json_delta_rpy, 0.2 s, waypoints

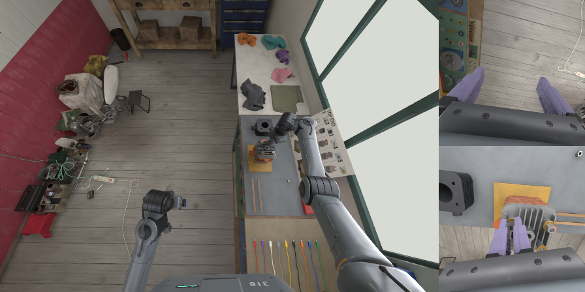R 584 -324 228, 0 0 -100, -97 -23 0, 12. L 251 200 288, 0 0 -100, 0 100 0, 94. Base. Head -2 66. Camera 219 -2 1008, 40 -1 -92, -3 -100 0

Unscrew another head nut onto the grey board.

{"right": {"rotation": {"roll": 0.0, "pitch": 0.0, "yaw": 27.2}, "grip": 0.00}, "left": {"position": {"x": -0.1, "y": 0.3, "z": 0.1}}, "base": {"forward": 0.2, "left": 0.1, "turn_left": 0.0}}
